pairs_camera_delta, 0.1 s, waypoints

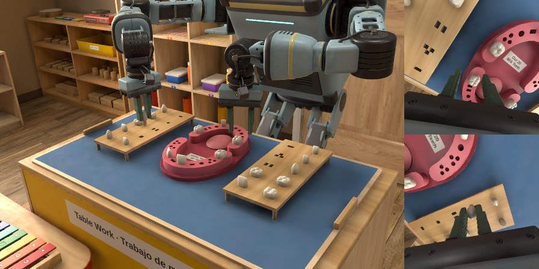R -171 -57 1203, 5 90 43, -75 32 -58, 18. L 106 -16 1126, 4 91 42, -97 -7 23, 41. Base. Camera 586, -5 -90 -43

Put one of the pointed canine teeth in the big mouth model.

R: position x=+31 y=+11 z=-38 rotation rx=+0.8 ry=+16.1 rz=+7.7 grip=-8 | L: position x=+11 y=+25 z=-54 rotation rx=-0.9 ry=-25.0 rz=-12.0 grip=+1 | base forward=+0 left=+0 turn_left=+0.0
